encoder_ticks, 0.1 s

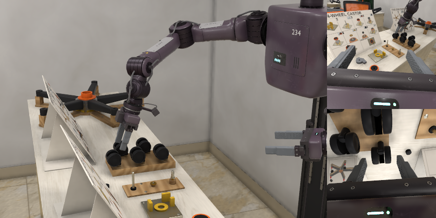R joints 79 51 -96 82 -59 -17 127, 598 -312 117, 33 -5 -94, 16 99 0, 64. L joints 6 109 -68 129 41 31 -116, 379 242 279, 61 -78 -15, -79 -61 -2, 110. Torso joints 755. Base. Camera 1151 1092 735, -44 -84 -31, -89 46 0
2946,2630,955,2981,1378,1856,3489,64,2120,3283,1271,3514,2520,2402,729,110,755,0,0,2048

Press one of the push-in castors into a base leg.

2946,2603,915,2938,1420,1874,3481,64,2120,3283,1271,3515,2520,2402,730,110,755,0,0,2048
